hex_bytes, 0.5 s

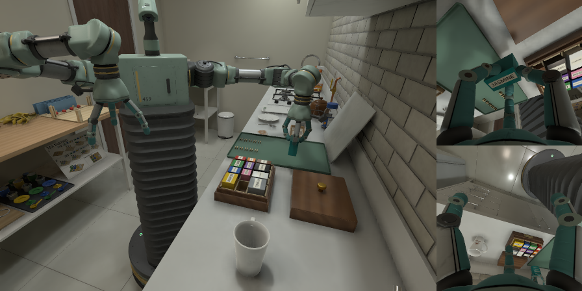R -290 250 603, 0 100 0, 49 0 87, 142, tips 0 -82 146, 71 41 146, -71 41 146. L 312 370 812, -1 100 0, -32 -1 -95, 33, tips 0 23 145, 22 -12 146, -22 -13 146. Base. Camera 533, 1 44 90, 100 -1 0

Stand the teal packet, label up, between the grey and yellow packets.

7FD7FD80280080080000E8008008008008008008008008004D4CD58158088057FDDFE800800800800800800800800800800800800
